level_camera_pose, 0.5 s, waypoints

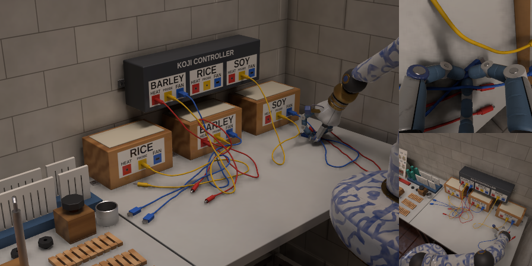R 347 742 1749, -43 85 32, 16 -28 95, 9, tips 0 -10 132, 11 7 133, -10 9 133. Base. Camera 1548, -1 38 92, 100 1 0
R587686687457585532516472595009t500500500i500500500m500500500 B500500500

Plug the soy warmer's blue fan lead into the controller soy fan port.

R586687687457585532516473595004t500509500i501500500m498498500
